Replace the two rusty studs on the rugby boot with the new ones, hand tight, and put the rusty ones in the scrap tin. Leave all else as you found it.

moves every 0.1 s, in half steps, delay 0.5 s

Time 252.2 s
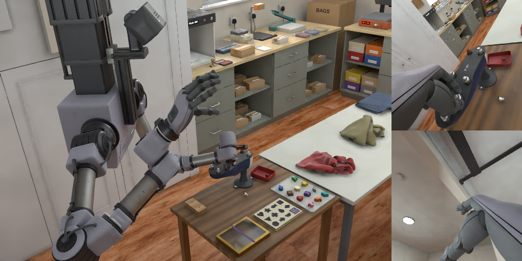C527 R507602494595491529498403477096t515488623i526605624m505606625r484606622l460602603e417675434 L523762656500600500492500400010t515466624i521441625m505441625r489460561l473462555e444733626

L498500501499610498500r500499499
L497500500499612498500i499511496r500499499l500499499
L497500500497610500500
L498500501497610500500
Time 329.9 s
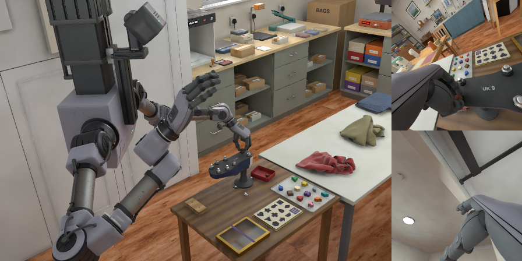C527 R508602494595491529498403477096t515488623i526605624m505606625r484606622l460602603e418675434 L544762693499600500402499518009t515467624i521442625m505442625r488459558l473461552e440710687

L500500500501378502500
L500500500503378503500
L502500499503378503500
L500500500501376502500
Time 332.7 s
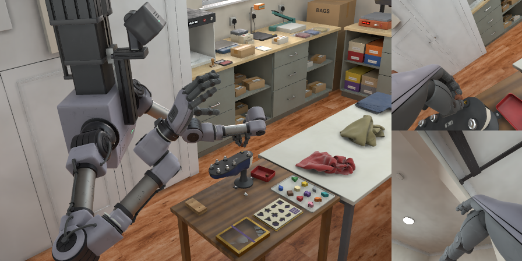C527 R508602494595491529498403477096t515488623i526605624m505606625r484606622l460602603e417675434 L544753694500600499562500421009t515467624i521442625m505442625r488458556l472460551e482710650

L495496509
hold
hold
hold
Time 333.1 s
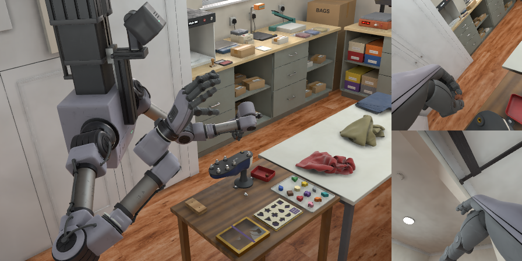C527 R507602494595491530498403477096t515488623i526605624m505606625r484606622l460602603e417675434 L538748705493600499532502405009t515467624i521442625m505442625r488458556l472460551e472714660

hold
B502498500
B508492500
B515485500
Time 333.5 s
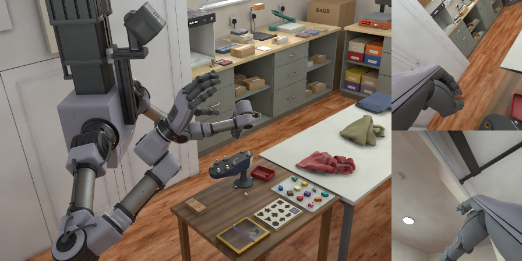C527 R507602494595491529498403477096t515488623i526605624m505606625r484606622l460602603e417675434 L538748706492600500529502404009t515467624i521442625m505442625r488458556l472460551e471714661

B523477500
B531469500
B538462500
L502500496 B543457499
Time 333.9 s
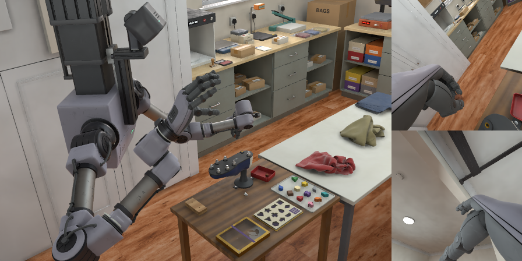C527 R509602492595491529498403477096t515488623i526605624m505606625r484606622l460602603e419675433 L539748704492600500529502404009t515467624i521442625m505442625r488458556l472460551e472714660

B546454499
B548452500
B548451500
B549451500
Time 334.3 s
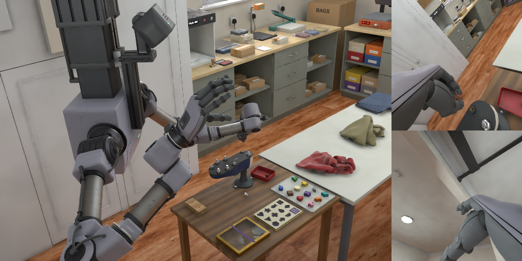C527 R521602477595491529498403477096t515488623i526605624m505606625r484606622l460602603e429675420 L551748689492600500529502404009t515467624i521442625m505442625r488458556l472460551e482714647

B546454500
B542458500
B537462499
B531468499
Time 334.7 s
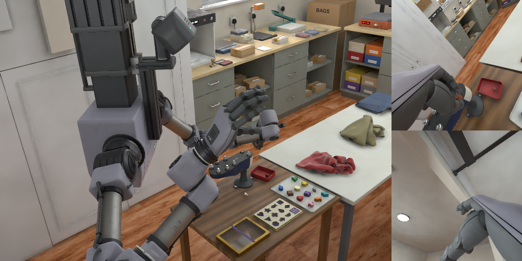C527 R539602455595491529497403477096t515488623i526605624m505606625r484606622l460602603e446675398 L569748666492600500529502404009t515467624i521442625m505442625r488458556l472460551e499714625

B524476500
B517484500
B508492500
hold
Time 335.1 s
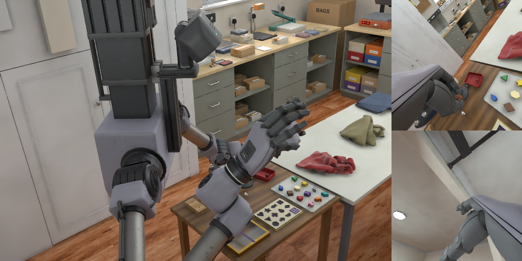C527 R552602438595491529497403477096t515488623i526605624m505606625r484606622l460602603e462675378 L583748649492600500529502404009t515467624i521442625m505442625r488458556l472460551e515714605

hold
Lm500508497r500499500l500499499
hold
hold
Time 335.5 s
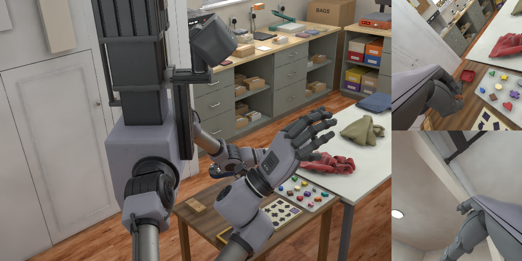C527 R559602429595491529497403477096t515488623i526605624m505606625r484606622l460602603e469675370 L590748640492600500529502404009t515467624i521442625m505442625r488458556l472460551e522714596

hold
R500502500 L500502500
R500510500e500510500 L500510500e500510500
R500524500e499522498 L500524500e500526500
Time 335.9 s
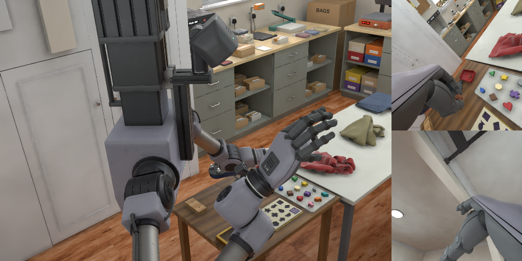C527 R559602429595491529497403477096t515488623i526605624m505606625r484606622l460602603e468675370 L589748641492600500529502404009t515467624i521442625m505442625r488457556l472460551e522714596

R500540500e500542500 L500540500e500540500
R500550500e508570509 L500550500e499546498
R500554500e510580512 L500554500e499546498
R500550500e508568509 L500550500e499546498
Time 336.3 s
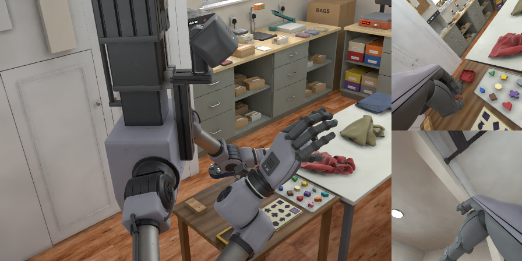C527 R559603429595491529497403477096t515488623i526605624m505606625r484606622l460602603e469676370 L589748641492600500529502404009t515467624i521442625m505442625r488457556l472460551e522715596

R500544500e501546502 L500544500e500544500
R500544500e500542500 L500544500e500544500
R500544500e499542498 L500542500e500544500
R500544500e499542498 L500544500e500544500
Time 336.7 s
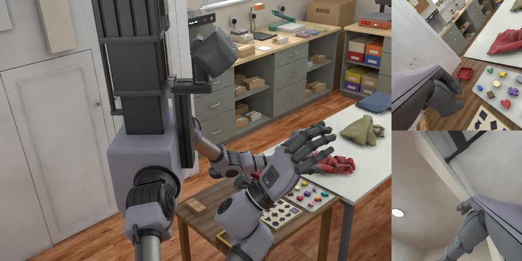C527 R559614429595491529497403477096t515488623i526605624m505606625r484606622l460602603e470688371 L589760641492600500529502404009t515467624i521442625m505442625r488457556l472460551e522724596

R500542500e499540498 L500542500e500544500
R500536500e494524492 L500536500e501542502
R500522500e489496486 L500522500e503534503
Re490488488
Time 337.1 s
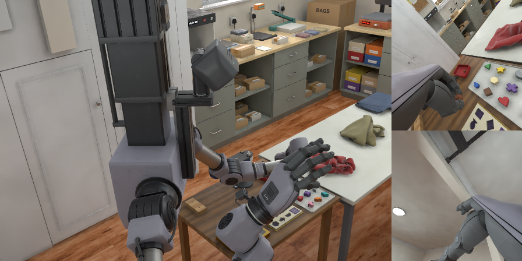C527 R559622429595491529497403477096t515488623i526605624m505606625r484606622l460602603e470698372 L589768641492600500529502404009t515467624i521442625m505442625r488457556l472460551e522733596

R500500500
hold
hold
hold
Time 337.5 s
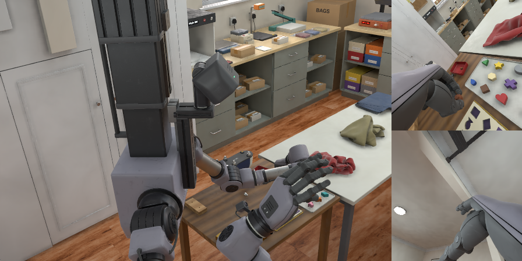C527 R559630429595491529498403477096t515488623i526605624m505606625r484606622l460602603e469703370 L589775641492600500529502404009t515467624i521442625m505442625r488457556l472460551e522741596

L498508510500508503500
L495514525502518506500
L491524546503532510500
L488530561506544513500
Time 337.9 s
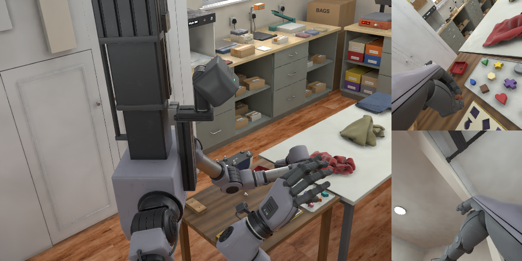C527 R559630429595491529497403477096t515488623i526605624m505606625r484606622l460602603e468702370 L589775641492600500529502404009t515467624i521442625m505442625r488457556l472460551e522741596

L482534574508556519500
L479532579510562522500
L479528582512564524500
L479524582514564527500
L479518579516564529500
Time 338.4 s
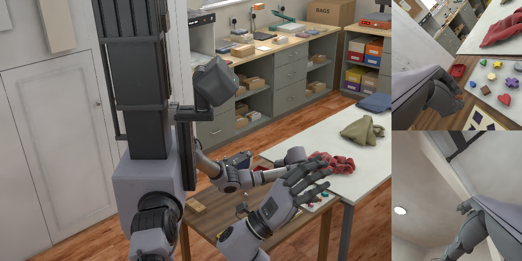C527 R559630429595491529497403477096t515488623i526605624m505606625r484606622l460602603e468702370 L588779650485599504507506400009t515467624i521442625m505442625r488457556l472460551e517742601

L479514576518566529500
L480508568517560527500
L482506564520558528500
L487500554517552525500
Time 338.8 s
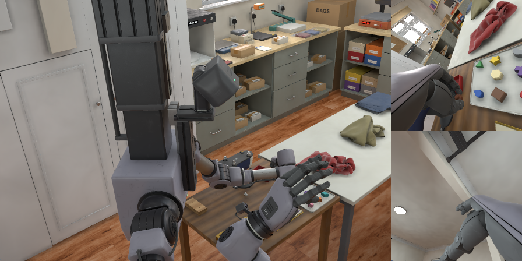C527 R559630429595491529498403477096t515488623i526605624m505606625r484606622l460602603e468702370 L583785667473594521462510408009t515467624i521442625m505442625r488457556l472460551e508742610

L488498546516546523500
L491496536515538519500
L493498529513530516500
L495498519509522511500
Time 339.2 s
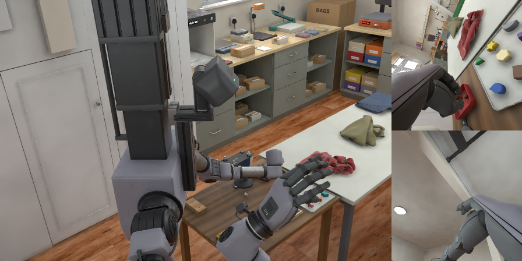C527 R559630429595491529498403477096t515488623i526605624m505606625r484606622l460602603e468702370 L579787682469583546425508434009t515467624i521442625m505442625r488457556l472460551e498739618

L497498513505514506500
L498498507
hold
L500500500500500500500
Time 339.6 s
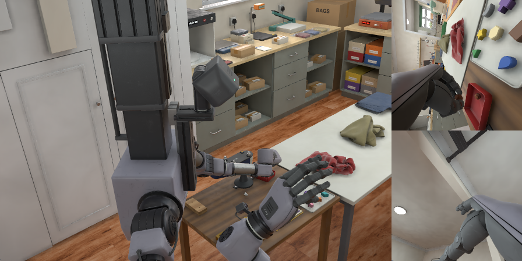C527 R559630429595491529498403477096t515488623i526605624m505606625r484606622l460602603e468702370 L577786690472574561410502457009t515467624i521442625m505442625r488457556l472460551e493736623

hold
hold
hold
hold
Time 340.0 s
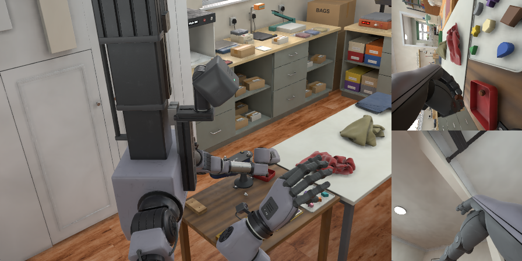C527 R559630429595491529497403477096t515488623i526605624m505606625r484606622l460602603e468702370 L576785693475571566407500465009t515467624i521442625m505442625r488457556l472460551e491735624

hold
hold
hold
L498502501
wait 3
L496512514496480498500
L489528527493462495500
L485542533491454492500
L481550534491458495500
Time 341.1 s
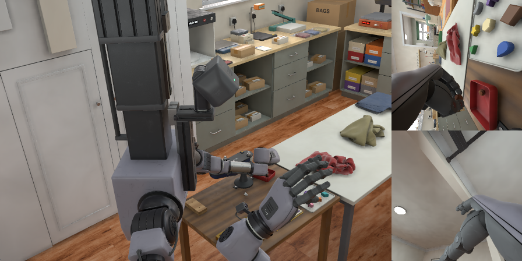C527 R559630429595491529497403477096t515488623i526605624m505606625r484606622l460602603e468702370 L576786693475571566407500465009t515467624i521442625m505442625r488457556l472460551e491735624

L478552530495470497500
L484546521
L486540514500496500500
L490528510
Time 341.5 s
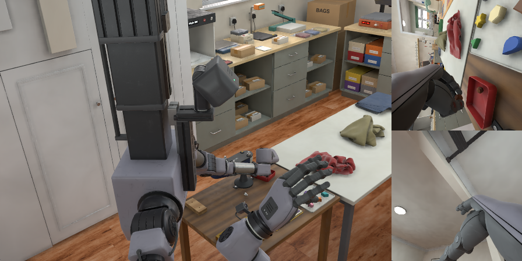C527 R559630429595491529497403477096t515488623i526605624m505606625r484606622l460602603e468702370 L574791697464575556416501446009t515467624i521442625m505442625r488457556l472460551e500737620

L497514505
hold
hold
hold
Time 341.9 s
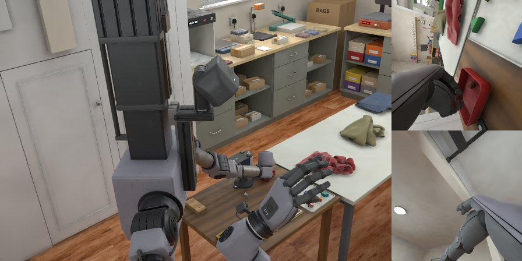C527 R559630429595491529498403477096t515488623i526605624m505606625r484606622l460602603e468702370 L570801702458577549424500435009t515467624i521442625m505442625r488457556l472460551e512735615

L501500502500498500500t501487496i499507498m500507497
Lt500496499i500503499m500502499
L500500500500496500500t500501500i500499500m500499500
L500498500500496500500
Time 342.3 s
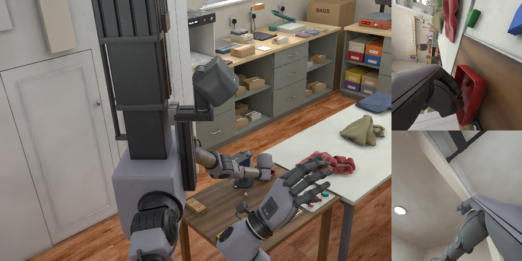C527 R559630429595491529498403477096t515488623i526605624m505606625r484606622l460602603e468702370 L569803702458577549424500435009t515467624i521442625m505442625r488457556l472460551e514735614

L505486496500500500500i500499500m500499500
L510470490500506500500t500501500i500499500m500499500
L513456484t500503500i500497500m500497500
L516446479t500504500i500496500m500496500
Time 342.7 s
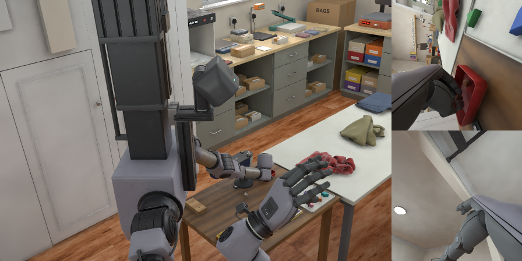C527 R559630429595491529497403477096t515488623i526605624m505606625r484606622l460602603e468702370 L569803703457577548426500433012t515468624i522441625m505441626r488457556l472460551e516734613

L521444478r500500501l500500501
L518452481t500501500i500498500m500496500r500501505l500501504
L508472488t500499500i500499500m500498500l501503505
Li500499500r500501505l501502506
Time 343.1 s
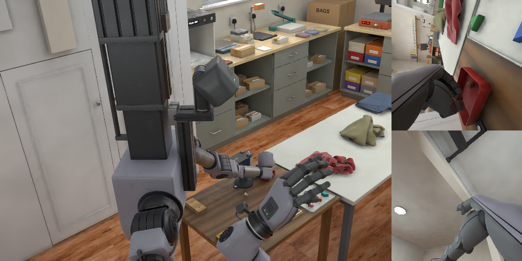C527 R559630429595491529498403477096t515488623i526605624m505606625r484606622l460602603e468702370 L571796700458577549424500435017t515470624i522438625m505439626r488457556l472460551e510736616

Lr500501505
Ll500500503
Lr500501503l500500502
Lr500501502
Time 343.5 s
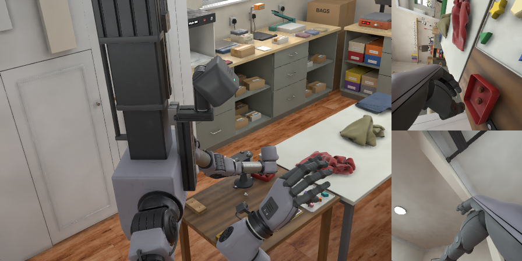C527 R559630429595491529497403477096t515488623i526605624m505606625r484606622l460602603e468702370 L574788697458577549424500435022t515472624i522436625m505435626r488458560l473461554e506736618

Lt500505501i500494501m500503497
Lt500517503i502481503m500515485
Lt500530501i503469501m500521468
Lt500534498i503468498m500517457
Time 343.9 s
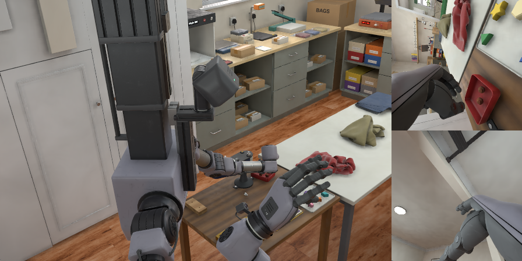C527 R559630429595491529497403477096t515488623i526605624m505606625r484606622l460602603e468702370 L574788697458577549424500435021t515471624i522435625m505435626r489460566l473462559e506736618

Lt500525496m500507469
Lm500500483
Lm500499493
hold
hold
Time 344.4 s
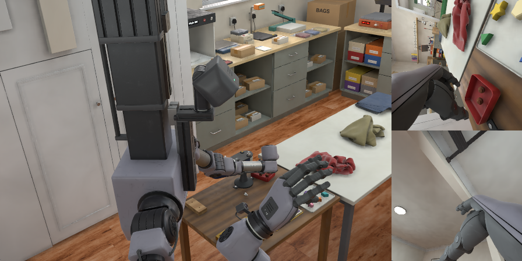C527 R559630429595491529497403477096t515488623i526605624m505606625r484606622l460602603e468702370 L574788697458577549424500435053t515499626i525404627m505457593r489460566l473462559e506736618

hold
Lt501498501i500502501
L498502494500498500500t500491502i499506501
L496504488500496500500t500488502i499510501
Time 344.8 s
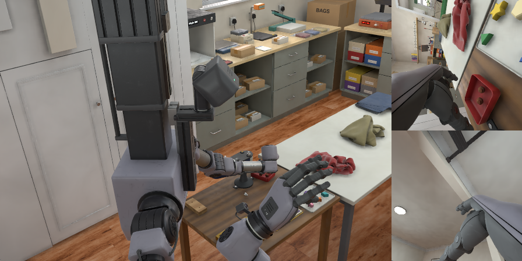C527 R559630429595491529497403477096t515488623i526605624m505606625r484606622l460602603e468702370 L574788697458577549424500435071t514512623i526396625m505456574r489460566l473462559e506736618

L492510478500492500500t500487501i499510500
L488514469500488500500t500490500
L484516459500486500500t500491499i499506499
L481516454500484500500t500491500i499508500
L478518451502480499500t500490500i499510500
L476518445502478499500t500490500i499510500
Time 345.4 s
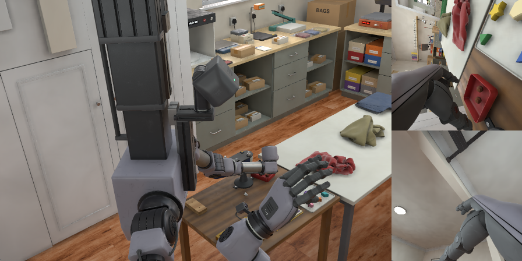C527 R559630429595491529497403477096t515488623i526605624m505606625r484606622l460602603e468702370 L573789694457577548426500433054t515500625i525407627m505456574r489460566l473462559e505737618

L473516445503478500500t500491500i499510500
L470514444504478499500t500493500i499511500
L470510447503478497500t500493500i499507500
L470510447503478497500t500498500i499505500
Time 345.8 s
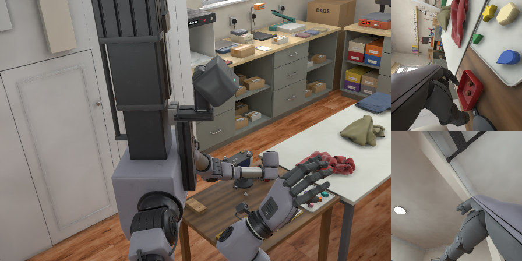C527 R559630429595491529497403477096t515488623i526605624m505606625r484606622l460602603e468702370 L569792685452577543435501424037t515489625i524416626m505456574r489460566l473462559e502741614

L472506453506480498500t500497500i500504500
L473506455506480498500t500498499i500504499
L476504461506482498500t500491498i499510498m500500498r500500498l500500499
L477502465503484497500t500499500i500501500m500500501r500499500l500500501
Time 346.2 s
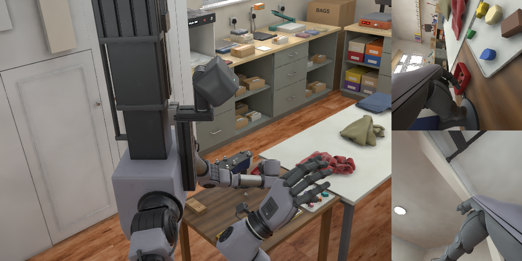C527 R559630429595491529497403477096t515488623i526605624m505606625r484606622l460602603e468702370 L563795673447577536447504415021t515479625i523428626m505456574r489460566l473462559e499745610

L478500469503486497500t501495499i500505499m500500499r500500499l500500499
L480500472504488499500t500503501i500495501m500500501r500500501l500500501
L483500475504490499500
L486500480503490500500
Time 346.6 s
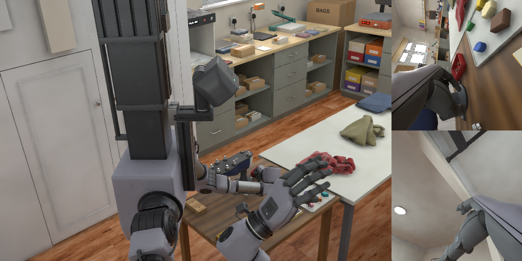C527 R559630429595491529497403477096t515488623i526605624m505606625r484606622l460602603e468702370 L557796663444576532461509408011t515473624i522437625m505456573r489460565l473462559e496749606

L489500486502494499500t500501500
L492500491502496499500
hold
hold
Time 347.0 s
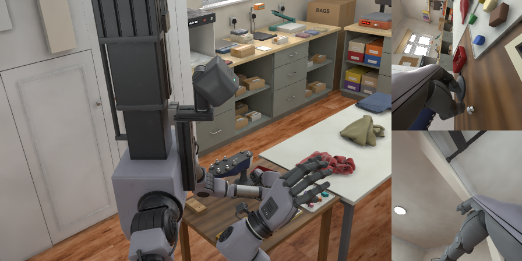C527 R559630429595491529497403477096t515488623i526605624m505606625r484606622l460602603e468702370 L553796657443577529468512406014t515474624i522434625m505457574r489460566l473462560e493751603

hold
hold
hold
hold
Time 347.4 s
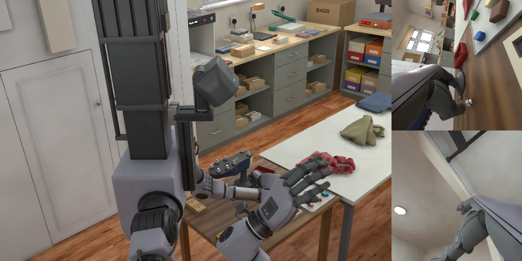C527 R559630429595491529498403477096t515488623i526605624m505606625r484606622l460602603e468702370 L551796655442577528472513405015t515475624i522432626m505457574r489460566l473462560e492752603

hold
L491514505
L480528511
L472536513
L472534513
L478530510
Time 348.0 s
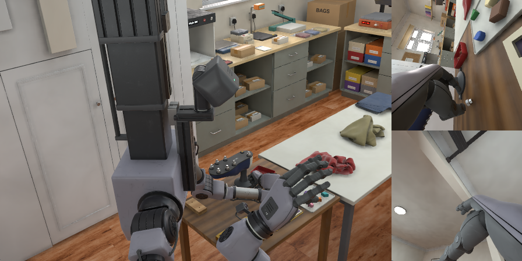C527 R559630429595491529497403477096t515488623i526605624m505606625r484606622l460602603e468702370 L551796655442577528471513405015t515475624i522432626m505457574r489460566l473462560e492751603

L484522508
L491512505
hold
hold
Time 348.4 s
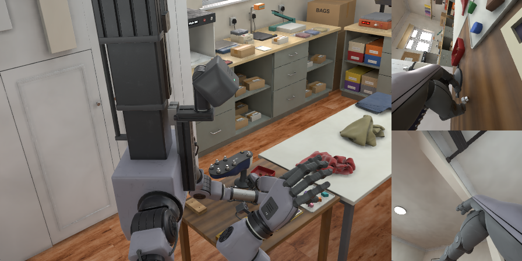C527 R559630429595491529498403477096t515488623i526605624m505606625r484606622l460602603e468702370 L546803658442576528472513405015t515475624i522432626m505457574r489460566l473462560e489752603

hold
hold
hold
hold
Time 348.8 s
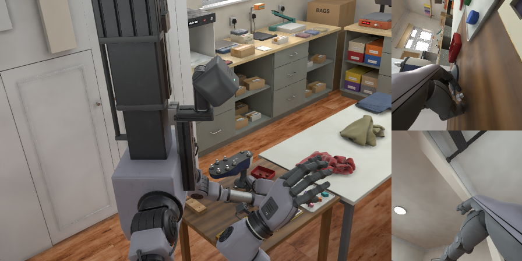C527 R559630429595491529497403477096t515488623i526605624m505606625r484606622l460602603e468702370 L544805659442577528472513405015t515475624i522432626m505457574r489460566l473462560e488752603

Lt501497500i500504500
Lt500495500i499505500
Li499505500
Lt500496500i499505500
Lt500496500i499505500
Li499506500
Lt501500500i500502499
Lt501496499i500506498m500500499r500500499l500500499
L499502498t501491497i499509496m500500497r500500497l500500497
